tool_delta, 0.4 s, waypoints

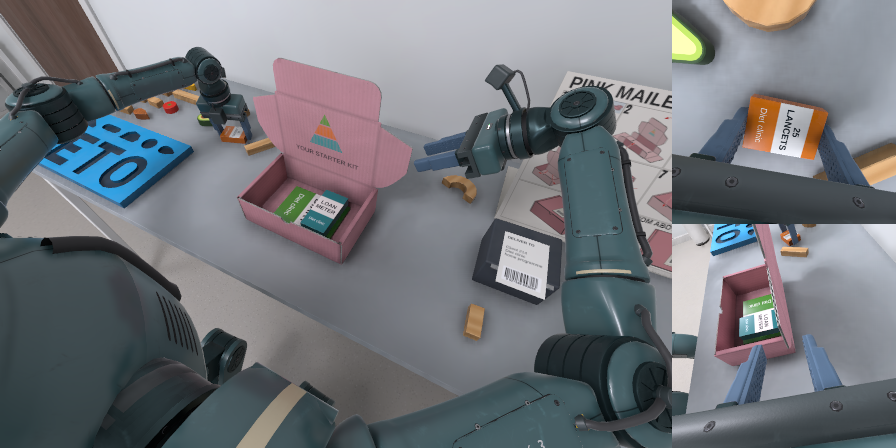R 153 349 410, -72 59 38, 49 3 87, 40. L -294 528 728, 3 99 17, 99 0 -16, 71. Base. Camera 1303, -1 80 61, 100 1 0

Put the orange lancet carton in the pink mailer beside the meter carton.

R499500500500500500500 L507505408499500508497 B500500500
